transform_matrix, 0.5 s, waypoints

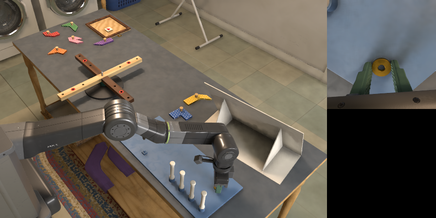R -383 -640 23, 0 0 -100, 71 -71 0, 30. Camera -813 -10 1128, 56 -46 -69, -64 -77 0
matrix: 0.705 0.709 0.002 -0.383 0.709 -0.705 -0.005 -0.640 -0.002 0.004 -1.000 0.023; gripper: 0.030

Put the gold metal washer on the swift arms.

matrix: 0.705 0.709 0.001 -0.362 0.709 -0.705 -0.004 -0.639 -0.002 0.004 -1.000 0.085; gripper: 0.021
